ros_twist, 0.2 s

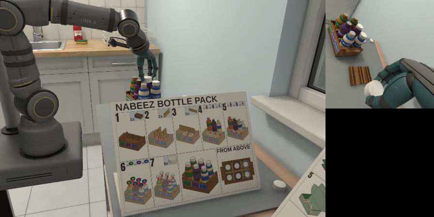R 420 45 277, 0 -1 -100, 78 63 -1, 28, tips 13 18 104, 18 58 106, 3 58 105. Base. Camera 219 -835 540, 26 88 -39, 96 -28 2

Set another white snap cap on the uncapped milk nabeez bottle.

twist: {linear: {x: 0.046, y: 0.269, z: -0.058}, angular: {x: 0.00, y: 0.04, z: 0.30}}
gripper: {position: 0.013}
thumb: {thumb_x: 0.000, thumb_y: 0.000, thumb_z: 0.000}
index: {index_x: 0.000, index_y: 0.000, index_z: 0.000}
middle: {middle_x: 0.000, middle_y: 0.000, middle_z: 0.000}
cmd_vel: {linear: {x: 0.000, y: 0.000}, angular: {z: 0.00}}
